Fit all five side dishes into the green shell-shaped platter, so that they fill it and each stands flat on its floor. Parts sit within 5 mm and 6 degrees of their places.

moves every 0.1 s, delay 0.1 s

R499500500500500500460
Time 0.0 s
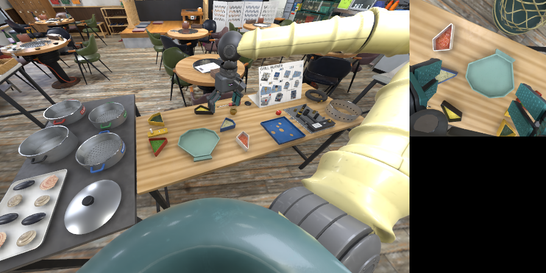C549 R522593373500600501409500459112e634518334

R501511502500497500460
R503529506500493500460
R507539512500486500460
R510538519500479500460e505522509
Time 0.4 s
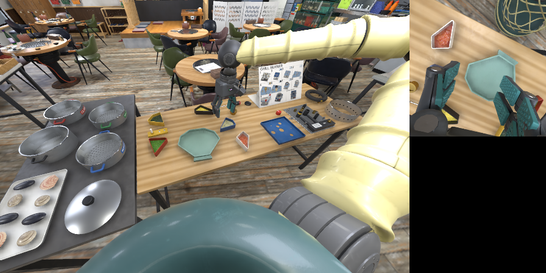C549 R523601375500600501412500452065e634520336

R513535524500473500461e505525509
R514534526501470500500
R514534528501469500500
R514534528501469500500
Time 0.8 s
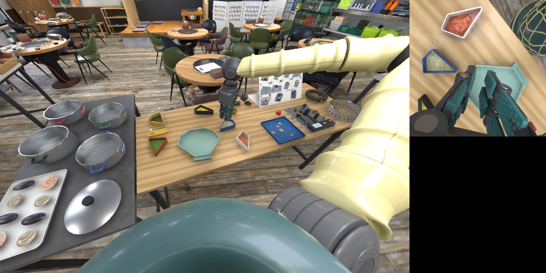C549 R529617386500600500439500421018e635529339

R515534527501469500500
R515534528501468501500e501519507
R515533528501468501500e499518508
R515534528501468500500e498515508
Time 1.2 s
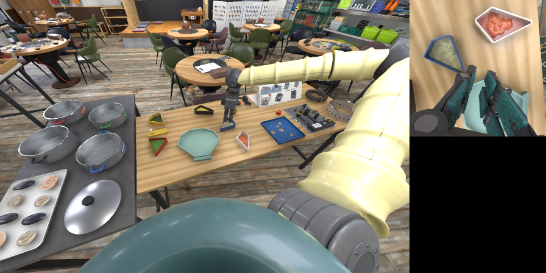C549 R535632398500600500482500402018e635536343

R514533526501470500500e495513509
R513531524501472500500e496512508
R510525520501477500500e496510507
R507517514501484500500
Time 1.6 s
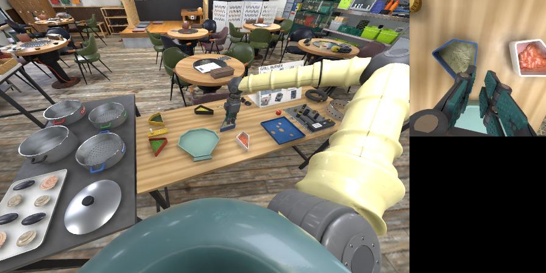C549 R542647409500600500526500403018e634542347

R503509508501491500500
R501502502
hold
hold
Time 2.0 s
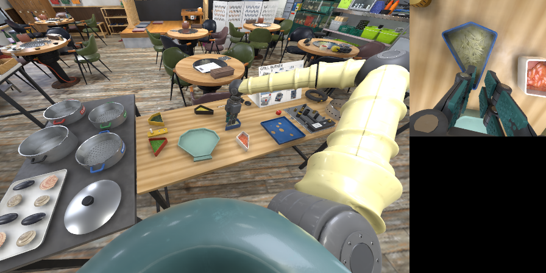C549 R543650412500600500537500407018e632544348

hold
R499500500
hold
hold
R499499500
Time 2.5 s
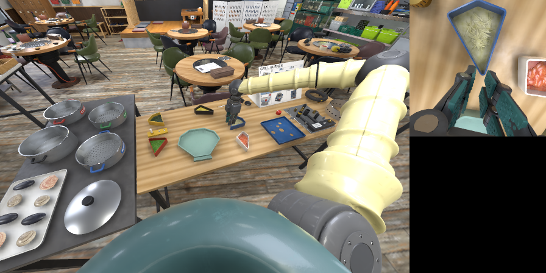C549 R543650412500600500536500407018e632544348

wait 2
R500499499
R508499501
R518499504
R530499507
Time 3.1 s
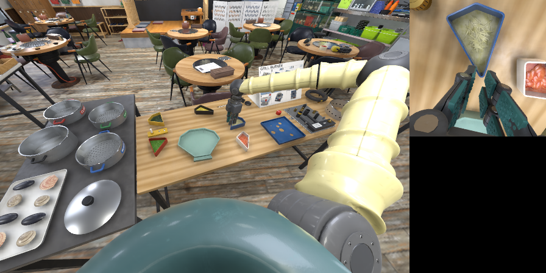C549 R547650413500600500536500407018e635545346

R537499508
R532500506e519514485
R522499505500499499500
R511500503
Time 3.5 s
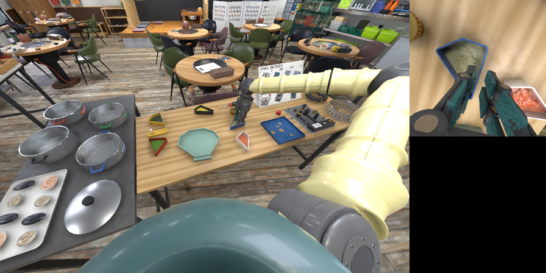C549 R559650416500600500536500407018e641549341

hold
R499499499
hold
hold
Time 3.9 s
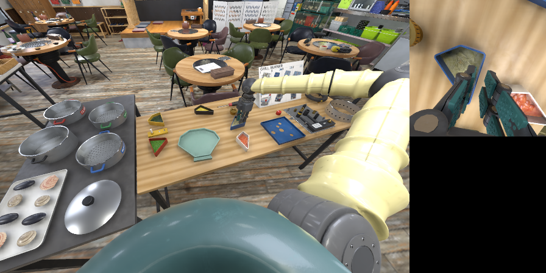C549 R561650416501600500537500407018e643550340

hold
R500503499
R500506499
R500510499500501500500
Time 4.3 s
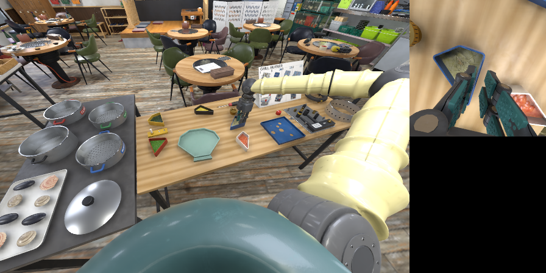C549 R562651416501600500537500407018e643550340

R499514500
R499516500
R499515499
R500511499
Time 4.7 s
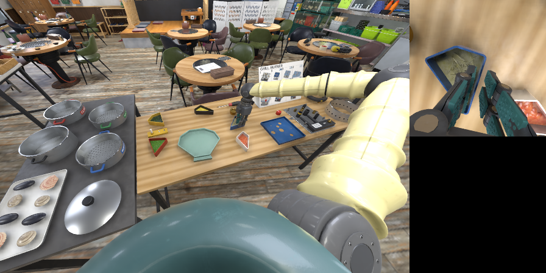C549 R561658416501600500536500407018e641551342

R500507500500500500482
R500504500
hold
hold
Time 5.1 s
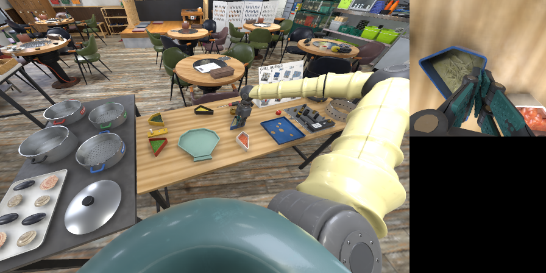C549 R562660416501600500536500407003e640551343

R499498499
R499490499
R499479499e505499494
R495466497e507498492
R488458492500499500500
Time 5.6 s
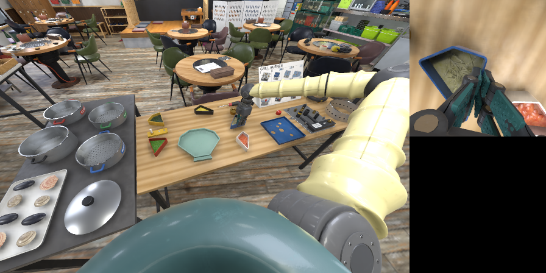C549 R561656416501600500536500407002e642550341

R475462484500498500500
R462473476499497500500
R451485469499497499500e481482514
R445495466500496500500e474482519
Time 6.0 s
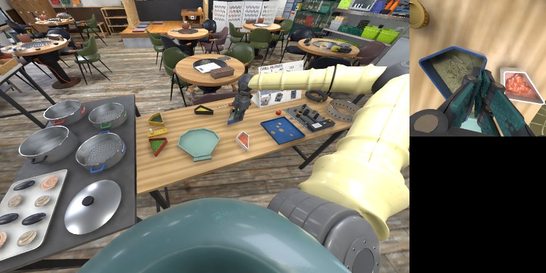C549 R551641410500600500539500408002e641546340

R442504464500496500500e469483523
R444511464499497501500e464485526
R447517466499497501500e461488527
R452520469500497501500e461492526
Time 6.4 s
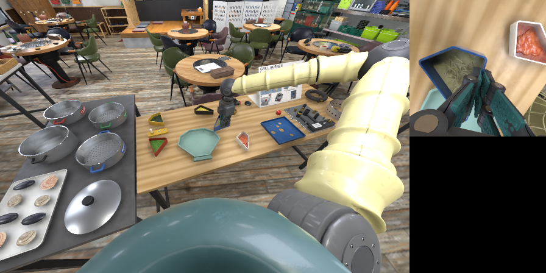C549 R528642395501600500544499410002e628538350

R464518476500497501500e469497520
R476512485
R488506492
hold
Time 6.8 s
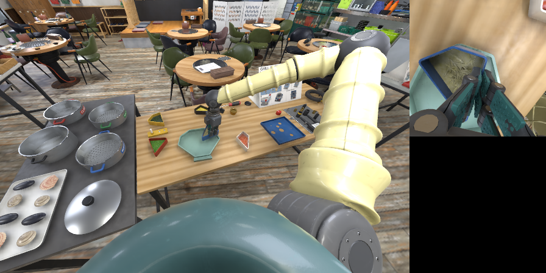C549 R512650385501600500547499412002e613535360

hold
hold
R500502500
R500504501501500500500
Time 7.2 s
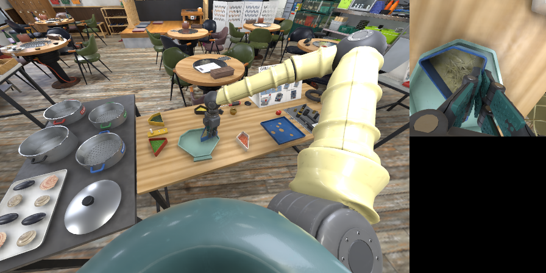C549 R511650384500600499547499412002e613535360

R500507501501500501500
R500509500
R500511499
R499511499
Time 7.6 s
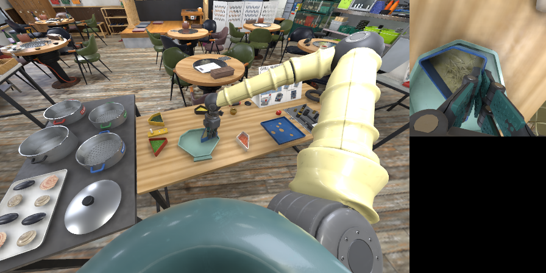C549 R511654384500600500547500412002e612537361

R499508500
R500504500
hold
R500501499
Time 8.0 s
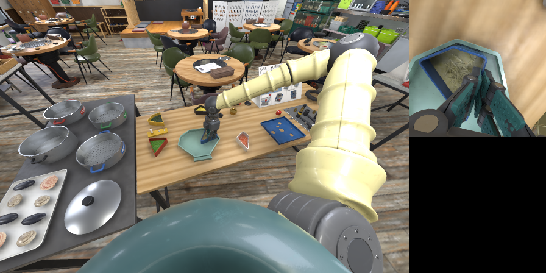C549 R511657385500600500547501412002e611537362

R500501499500500500500e502504500
hold
hold
R500499500
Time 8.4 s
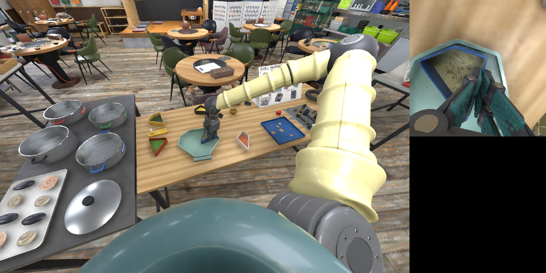C549 R511657384500600501547501412002e611538362

R500499500500500500500
hold
hold
R499500499500500500512
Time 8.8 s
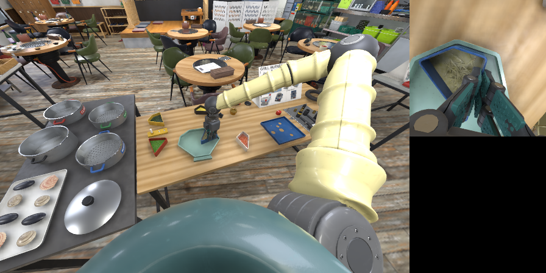C549 R511657385500600501547501412002e611538361

hold
hold
hold
R500499500
R500493500
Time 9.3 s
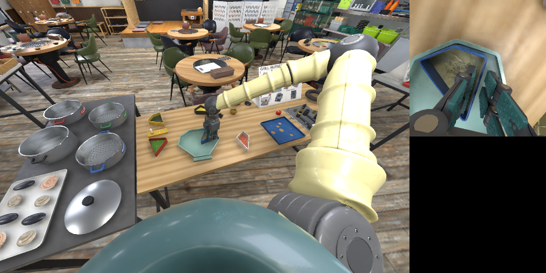C549 R511657384500600501547501412018e611538362

R500485500
R498477504500501500500
R497472511500502500500e503491495
R494479525500505500500e496494500
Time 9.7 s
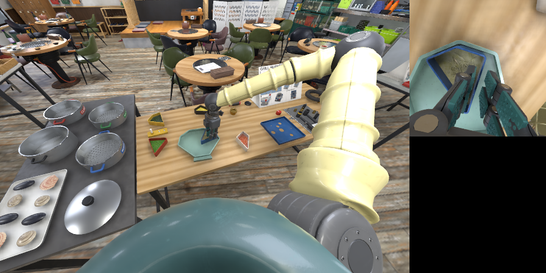C549 R511650386499600501546501411018e613534359

R492490539499508500500e486497507
R490497550499510499500e477500513
R488499557500512500500e474502515
R488500559501513500500e471504516
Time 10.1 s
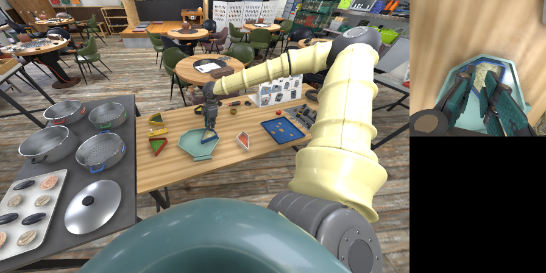C549 R508645401500600500537500407018e608534362

R488500561501513500500e469505516
R488502561501513500500e468508516
R488505561501513500500e465511517
R488507557501512500500e465514516
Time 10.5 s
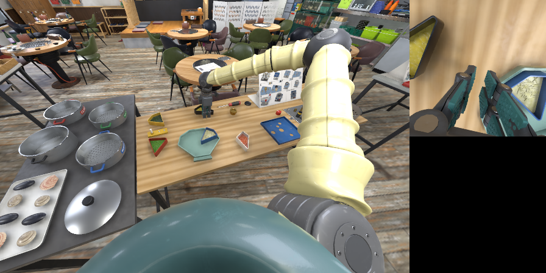C549 R503646428500600499518499402018e594536370

R489509551501510500500e466516515
R492508539501508500500
R495505526502506500500
R498502513
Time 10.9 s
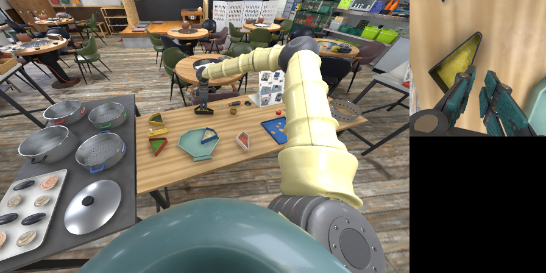C549 R499649449500600498503498400018e579543376

hold
R500500500
hold
hold
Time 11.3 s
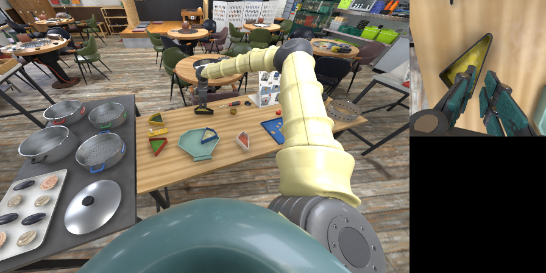C549 R499650453500600500500500400018e577544377

hold
hold
R500499499
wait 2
R500503499500501500500
R499507499
R498511498500502500500
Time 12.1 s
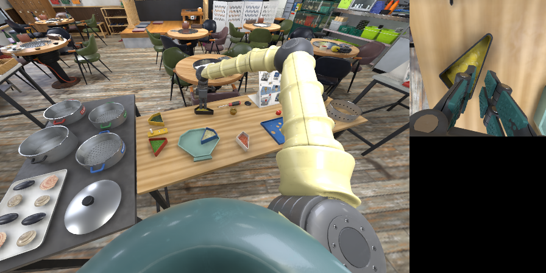C549 R499650453500600500499500400018e577544377

R498514499
R499515499
R500515499e499511503
R500512499
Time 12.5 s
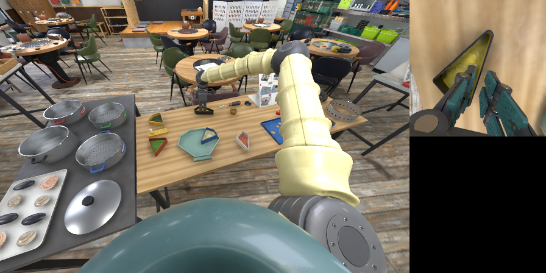C549 R498656452500600500498500400018e576546378

R500508500500500500482
R499503500
hold
hold
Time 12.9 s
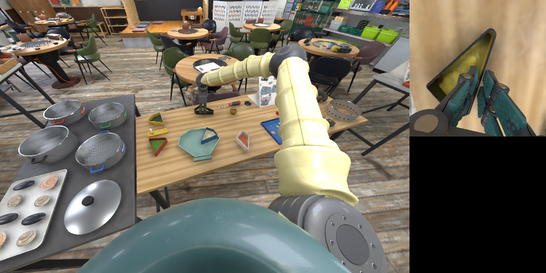C549 R498660452500600500498500400002e575549378

R500497500
R500490500
R500480499
R500467495500499500500
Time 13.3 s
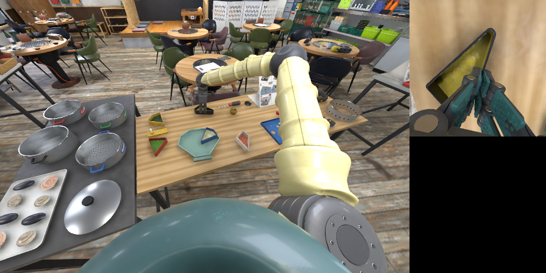C549 R499658452500600500498500400002e576546377

R501459488500496500500e514479492
R504461475500491500500e524478488
R508471461500485499500e531480485
R510484448499481499500e535485484
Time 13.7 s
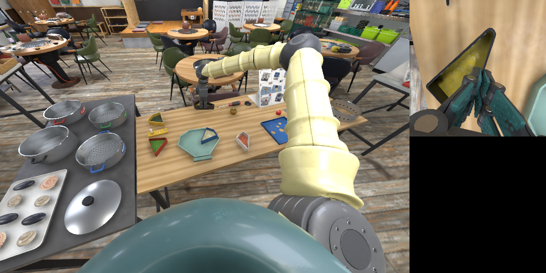C549 R499644447500600500505500400002e582539374

R511494440499478500500e537490484
R512499437499476500500e538494483
R513500436499476500500e535497483
R512501435498476499500e533499484
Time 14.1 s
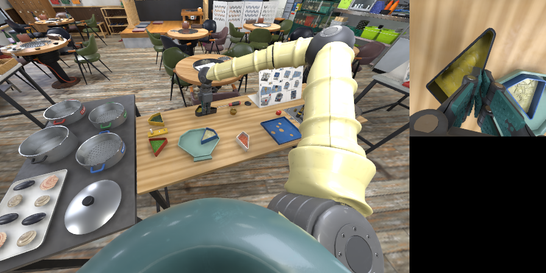C549 R504640423500600501536501407002e598534367

R511501436498476499500e530501485
R511503436499476500500e528502485
R512506436499477500500e527504485
R512508441499478500500e522506488
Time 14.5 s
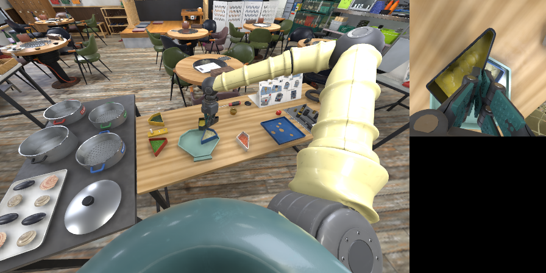C549 R509640395500600501567500425002e612534360

R510510447499480500500e517507491
R507509460499485500500e511505494
R505507474499491499500e506504497
R502503487499496499500
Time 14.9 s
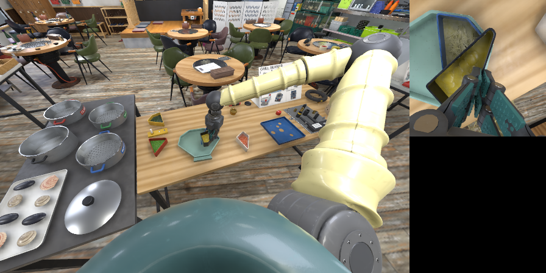C549 R513644373500600501585500447002e620536355

R500500496499498500500
hold
hold
R499502500
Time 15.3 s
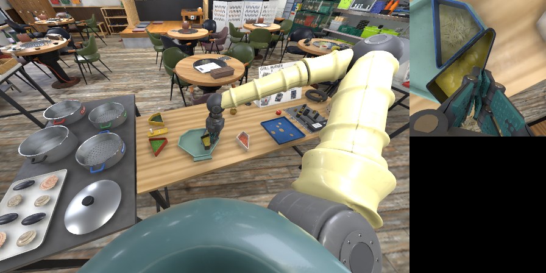C549 R514645370501600500587499451002e621536355

R498504500501500501500
R498507500
R499509500
R499511500
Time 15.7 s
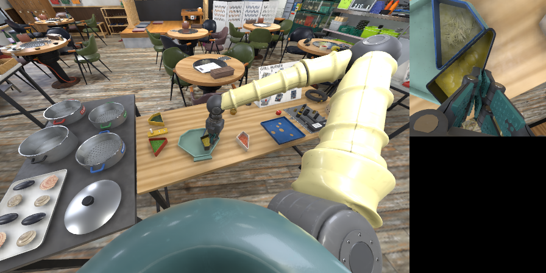C549 R513647370500600500587500451002e620537356

R499512500
R499512500
R500512500
R500511499
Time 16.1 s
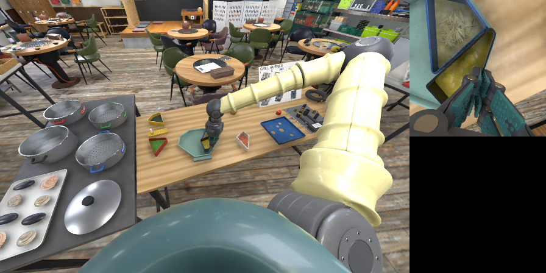C549 R513652370500600500587500451002e618538357

R500510499e499507503
R500507500
R500505500
hold
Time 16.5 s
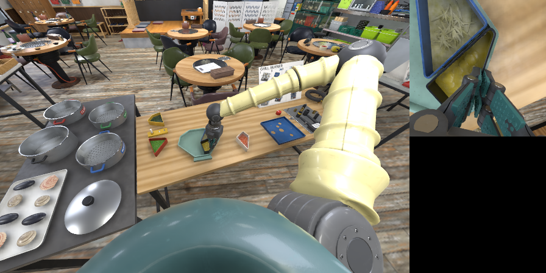C549 R513657370500600500587500451002e617541359

hold
R500499500
hold
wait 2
R499500499500500500512
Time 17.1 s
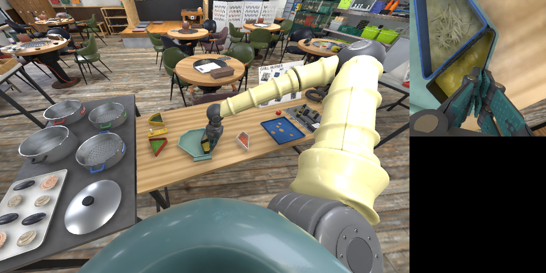C549 R513657370500600500587500451002e617541359

hold
hold
hold
R500499500
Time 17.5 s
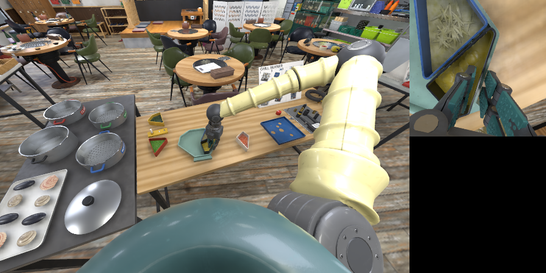C549 R513657370500600500587501451018e617541359

R500493500
R500484500
R505476500500496500500
R512472501500491500500e523496483
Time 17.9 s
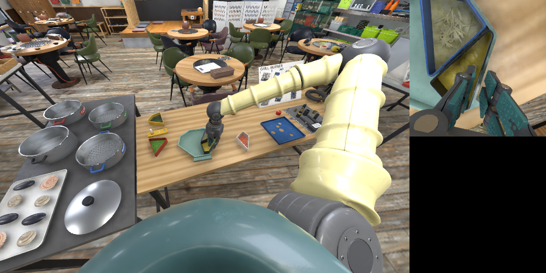C549 R513653370499600500588501452018e618540358

R526479504500482500500e535506476
R541491507500473500500e544516469
R550500508500467499500e550526464
R553503509500465499500e549535461
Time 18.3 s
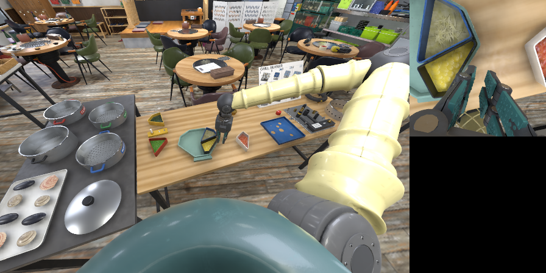C549 R527646372499600500598501482018e633542347

R553506509500464499500e547538458
R553508509500464499500
R545508507500470499500
R531507505500479499500
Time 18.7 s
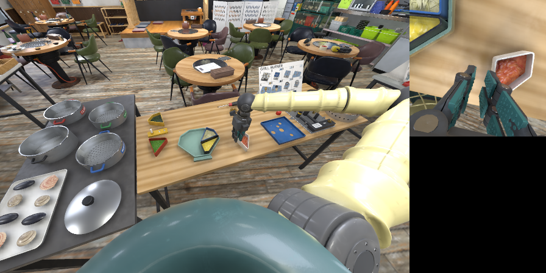C549 R550648376499600500594501533018e653559329

R517504503500487499500
R506501501
hold
hold
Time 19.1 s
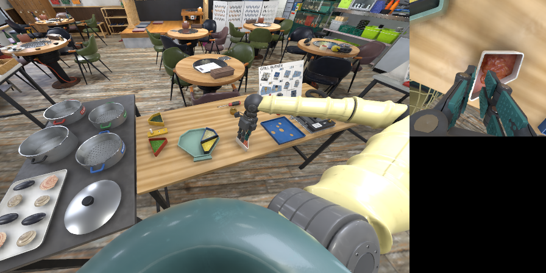C549 R556650377499600500588501548018e659567320

hold
R500503500
R499507500
R498511500
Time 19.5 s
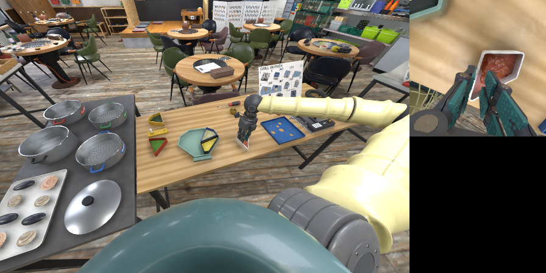C549 R556651377500600500588500548018e659567321

R498513500
R499515499
R500516499501500500500
R500512500
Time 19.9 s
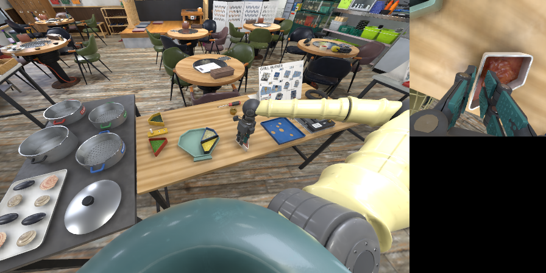C549 R556657377500600500588500548018e658565323

R499508500500500500482
hold
hold
R500499500
